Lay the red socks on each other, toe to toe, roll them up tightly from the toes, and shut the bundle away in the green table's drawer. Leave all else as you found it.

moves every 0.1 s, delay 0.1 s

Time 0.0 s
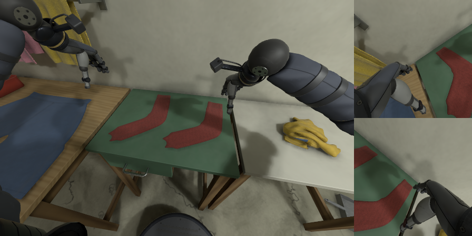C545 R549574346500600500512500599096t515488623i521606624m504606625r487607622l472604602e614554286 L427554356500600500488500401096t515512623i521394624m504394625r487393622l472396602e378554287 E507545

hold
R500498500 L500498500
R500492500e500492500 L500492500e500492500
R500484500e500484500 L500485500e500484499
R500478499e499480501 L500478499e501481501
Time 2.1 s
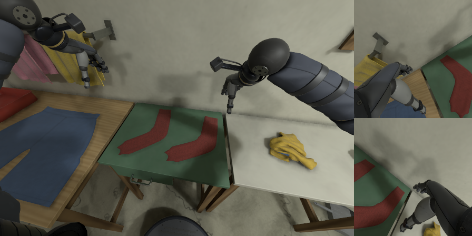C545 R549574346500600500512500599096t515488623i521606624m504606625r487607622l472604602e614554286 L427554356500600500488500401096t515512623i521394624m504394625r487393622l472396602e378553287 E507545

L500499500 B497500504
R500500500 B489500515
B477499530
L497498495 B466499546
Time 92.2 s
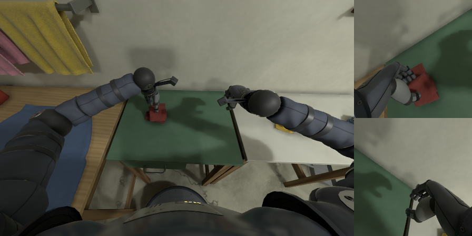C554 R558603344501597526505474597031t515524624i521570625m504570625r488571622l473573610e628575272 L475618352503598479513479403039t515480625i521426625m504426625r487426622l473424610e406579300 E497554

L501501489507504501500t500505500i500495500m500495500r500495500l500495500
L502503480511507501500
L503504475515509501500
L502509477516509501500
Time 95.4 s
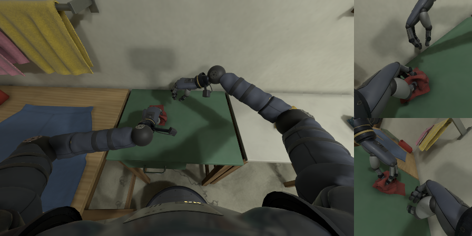C554 R499616366470595504406470517013t515533624i521561626m504560626r488561622l473563610e589585307 L477629340501593538497538407000t517452619i528438625m504437625r487442622l472442609e395592284 E497554

R487504505501491501500 L498493492r500503499
L498493489500503500500t503470481m500516493r500503499l500501500
L498494486500506500500i495527488l500501500
R500500499 L497497484500508500500i496528488e486490492
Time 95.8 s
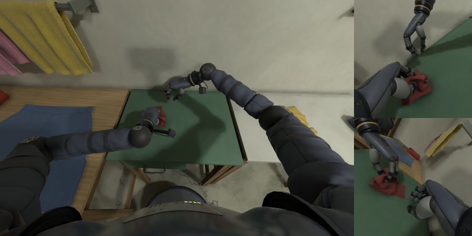C554 R494618367469595502405469506013t515533624i521561626m504560626r488561622l473563610e584585308 L476626336502593537494538407000t515451620i523437626m503438626r487445622l472443609e392591282 E497554

L497498485500509500500
L497499489500507500500r500501500
L499499492500505500500t506470480i497529487l500501500
L500500496
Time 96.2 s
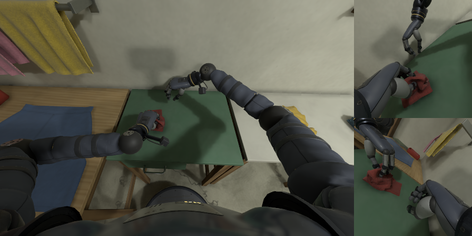C554 R494618367469595502405469506013t515533624i521561626m504560626r488561622l473563610e584585309 L475625331506593537484538409000t515451620i523437626m502439626r487445622l472444609e387588278 E497554

Lr500501500
Lm503515493
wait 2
Lm502516493
hold
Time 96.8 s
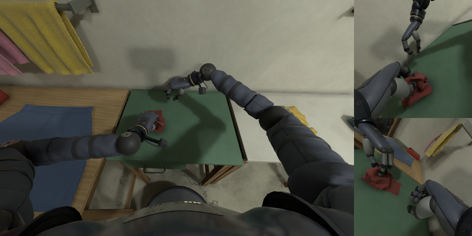C554 R494618367469595502405469506013t515533624i521561626m504560626r488561622l473563610e584585309 L475625330507593537483538409000t515451620i521436627m503438626r487446622l472445609e387588278 E497554

hold
hold
hold
hold
hold
hold
hold
hold
hold
hold
hold
hold
hold
hold
hold
hold
hold
hold
hold
hold
hold
hold
hold
Lr500501500
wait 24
R493502497500499498500t500494500i500506500m500507500r500507500l500506500
R485505493500499495500
R476507489500499492500
